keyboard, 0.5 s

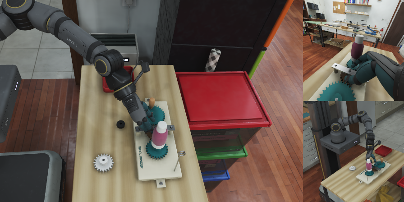R 68 618 441, 60 80 4, 11 -4 -99, 18, tips 13 18 105, 12 61 106, 5 37 62. Base. Camera 673, 8 76 65, 99 -10 0

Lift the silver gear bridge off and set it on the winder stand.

> d2 f3 s1 x4 thumb 0 4 0 index -1 -5 0
